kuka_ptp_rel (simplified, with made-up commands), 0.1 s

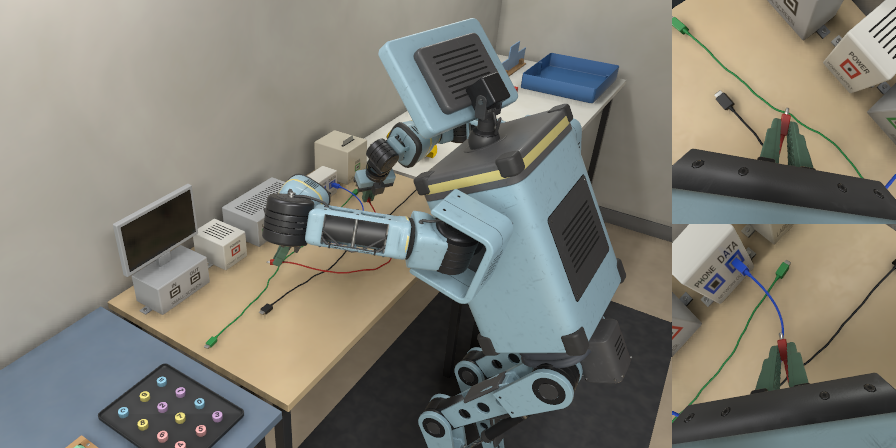R joints 109 34 -89 110 56 -98 -70, 535 -177 80, 37 -26 -89, -58 -82 0, 11. L joints 132 37 -118 109 68 -78 -67, 553 233 81, 35 28 -89, 59 -81 -2, 11. Torso joints 379. Base. Camera -364 1282 1076, 48 -69 -54, -82 -57 0

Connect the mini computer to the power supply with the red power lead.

R: PTP_REL {A1 0.09, A2 -1.78, A3 -0.27, A4 -1.84, A5 -0.65, A6 2.00, A7 -3.57}
R: GRIP(0.0)
L: PTP_REL {A1 -0.26, A2 0.40, A3 -0.05, A4 -1.27, A5 -0.46, A6 2.39, A7 -4.93}
L: GRIP(0.0)
